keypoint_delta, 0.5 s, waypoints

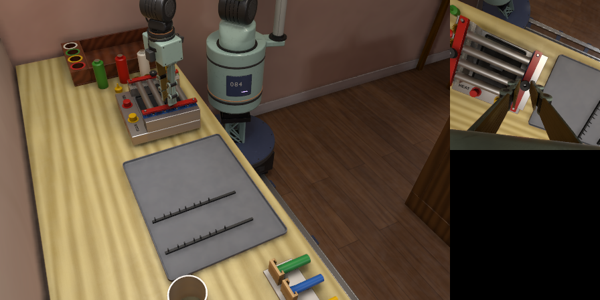R -203 818 1162, 0 100 0, 63 0 -77, 28. Base. Camera 980, 0 68 73, 100 0 0

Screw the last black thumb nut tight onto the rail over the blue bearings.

R500507500507501492493501509 B500500500
